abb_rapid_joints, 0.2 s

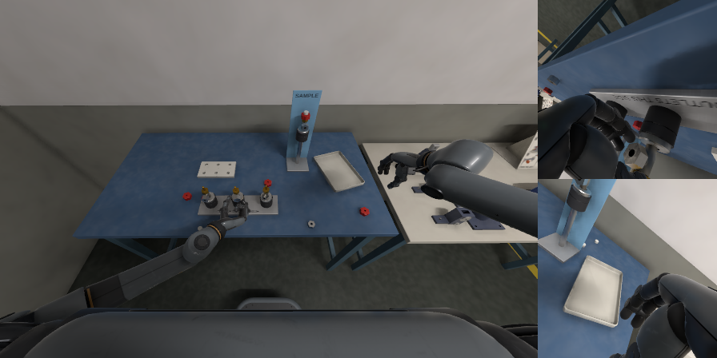R joints -19 94 -2 124 55 -41 47, 501 -401 223, 0 1 -100, 100 0 0, 43, tips 16 17 123, 26 77 124, 6 76 124, -13 40 67. L joints -1 53 -52 105 -75 -17 -7, 484 130 94, 100 0 0, 0 79 61, 36, tips 17 -20 124, 26 -73 125, 6 -73 124, -13 -40 67. Torso joints 799. Base. Head 0 52. Camera 126 0 697, 62 0 -79, 0 -100 0
T_ROB_R: MoveAbsJ [-18.9,94.2,-2.1,124.3,54.9,-41.0,47.1], vmax, fine, tool0;
T_ROB_R: g_MoveTo 42.6;
T_ROB_R: Set_thumb [16.5,17.3,123.4];
T_ROB_R: Set_index [26.3,76.6,124.3];
T_ROB_R: Set_middle [5.6,76.2,124.4];
T_ROB_R: Set_ring [-13.1,40.1,66.7];
T_ROB_L: MoveAbsJ [-1.3,53.4,-52.1,105.4,-75.0,-17.3,-7.0], vmax, fine, tool0;
T_ROB_L: g_MoveTo 36.4;
T_ROB_L: Set_thumb [17.2,-20.3,123.7];
T_ROB_L: Set_index [25.9,-73.0,124.5];
T_ROB_L: Set_middle [5.6,-73.3,124.4];
T_ROB_L: Set_ring [-13.1,-40.3,66.7];
Set_torso [799.1];
Set_base [0.0,0.0,0.0];
Set_head [0.0,51.9];

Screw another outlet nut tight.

T_ROB_R: MoveAbsJ [-18.4,94.3,-2.5,124.2,55.1,-41.1,47.1], vmax, fine, tool0;
T_ROB_R: g_MoveTo 42.8;
T_ROB_R: Set_thumb [16.8,16.7,123.6];
T_ROB_R: Set_index [26.2,76.6,124.2];
T_ROB_R: Set_ring [-13.2,40.1,66.2];
T_ROB_L: MoveAbsJ [1.3,55.8,-51.5,102.7,-98.3,-16.5,26.0], vmax, fine, tool0;
T_ROB_L: g_MoveTo 36.5;
T_ROB_L: Set_thumb [17.3,-20.2,123.7];
T_ROB_L: Set_index [26.2,-72.5,124.5];
T_ROB_L: Set_middle [5.6,-73.2,124.4];
T_ROB_L: Set_ring [-13.3,-40.2,66.9];
Set_torso [797.8];
Set_base [0.0,0.1,0.0];
